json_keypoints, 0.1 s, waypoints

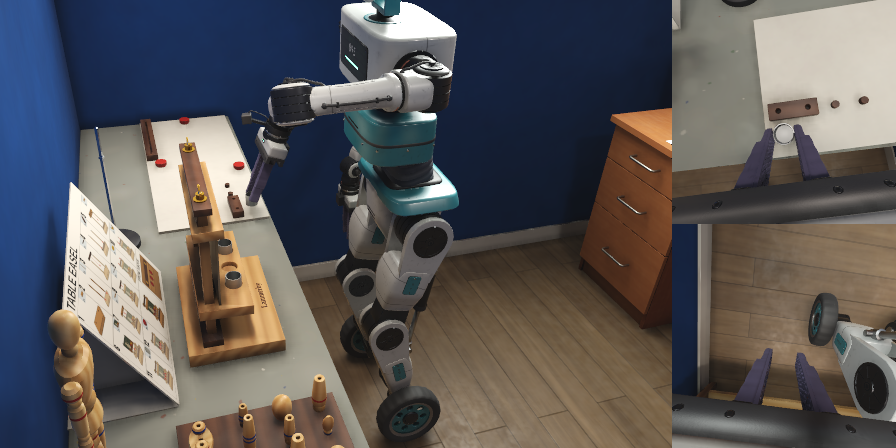R 20 -341 467, 0 0 -100, 0 100 0, 36. L 406 -12 863, 37 1 -93, 3 -100 0, 31. Base. Camera 651 1476 1728, -26 -80 -54, -96 29 3
{"right": {"points": [19.5, -341.2, 587.0, 19.7, -369.0, 466.9, 19.6, -313.1, 467.0]}, "left": {"points": [362.0, -12.6, 974.0, 407.1, -37.3, 862.6, 405.7, 13.7, 862.5]}, "base": [0.0, 0.0, 0.000]}

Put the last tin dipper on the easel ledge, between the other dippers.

{"left": {"points": [369.6, 13.3, 1022.7, 415.6, -9.5, 911.6, 414.3, 38.5, 911.6]}}
